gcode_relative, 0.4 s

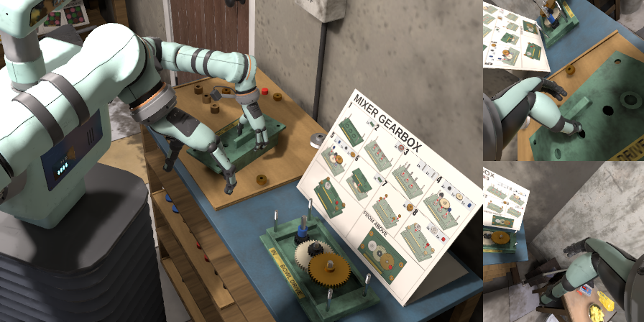R 432 -135 1312, 0 0 -100, 100 0 0, 81, tips 13 -10 103, 18 89 104, 3 90 105. L 290 432 915, -26 10 -96, -89 37 28, 56, tips 13 -5 105, 20 -73 106, 5 -73 105. Base. Camera 711 -659 1848, -28 70 -65, 93 37 0

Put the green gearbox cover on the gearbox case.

T2 G91 G1 X0.5 Y-0.2 Z-11.8 A0.0 B0.0 C0.0 S55.8
